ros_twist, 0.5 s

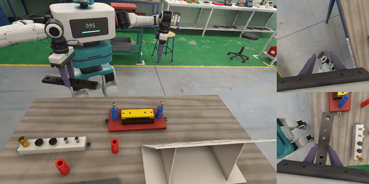R 323 -183 177, 0 0 -100, 80 -59 0, 45. L 270 420 176, 0 0 -100, 81 -59 0, 60. Base. Camera 988 -210 643, -63 42 -66, 50 86 7

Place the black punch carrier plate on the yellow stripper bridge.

right_twist: {linear: {x: -0.001, y: 0.001, z: 0.001}, angular: {x: 0.00, y: 0.00, z: 0.00}}
right_gripper: {position: 0.034}
left_twist: {linear: {x: -0.002, y: 0.001, z: 0.000}, angular: {x: 0.00, y: 0.00, z: 0.00}}
left_gripper: {position: 0.060}
cmd_vel: {linear: {x: 0.120, y: 0.006}, angular: {z: 0.209}}
